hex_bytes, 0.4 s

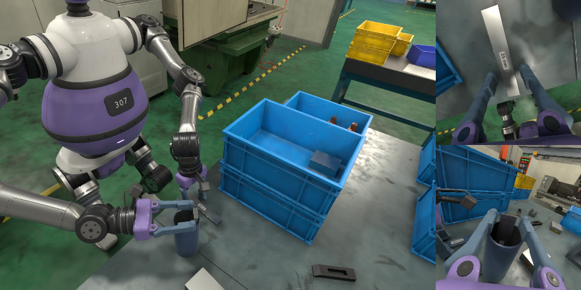R -39 524 364, 99 1 14, 14 0 -99, 42. L -31 651 511, 13 99 -12, -68 0 -73, 43. Camera 669, 4 64 77, 100 -6 0

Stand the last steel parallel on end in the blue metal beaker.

A9B7DB7D272966E8B089F7967D05857F487F8298A0
